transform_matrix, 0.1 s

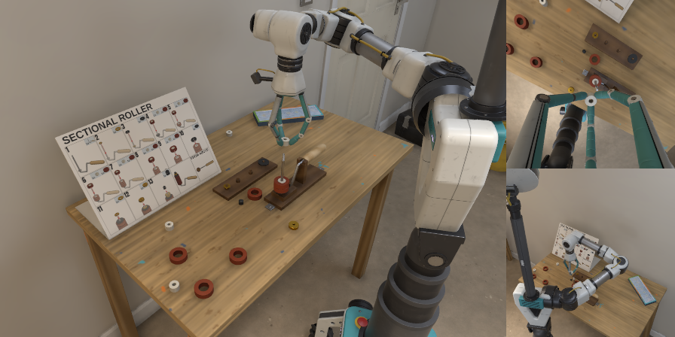R 406 -129 1006, 0 1 -100, -43 -90 -1, 18, tips 0 -14 198, 13 8 199, -14 9 199. Base. Camera 240 731 1555, 23 -77 -59, -96 -29 1
matrix: 0.901 -0.435 0.000 0.406 -0.435 -0.900 0.011 -0.129 -0.005 -0.010 -1.000 1.006; gripper: 0.018; thumb: 0.000 -0.014 0.198; index: 0.013 0.008 0.199; middle: -0.014 0.009 0.199
base: 0.000 0.000 0.000

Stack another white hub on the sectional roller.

matrix: 0.901 -0.434 -0.002 0.409 -0.434 -0.901 0.006 -0.144 -0.005 -0.004 -1.000 1.010; thumb: 0.000 0.007 0.190; index: -0.017 -0.009 0.185; middle: 0.016 -0.009 0.184
